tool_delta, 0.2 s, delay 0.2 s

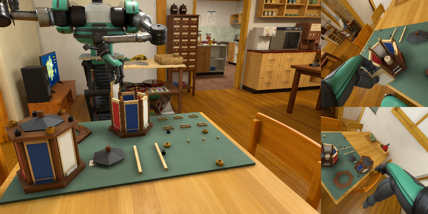R -580 -90 918, 1 100 0, 55 -1 -83, 96, tips 15 -12 123, 21 106 124, 4 106 125, -13 107 122, -28 104 102. L -236 238 1051, -3 100 -2, -91 -2 41, 7, tips 16 -38 124, 21 -61 124, 4 -60 122, -10 -40 66, -21 -39 60. Base. Camera 468, 0 34 94, 100 0 0

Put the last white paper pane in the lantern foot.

R500500500500500500500 L564489524499501488493t500486495i500506498m500506497r500500500l500500500 B500500500
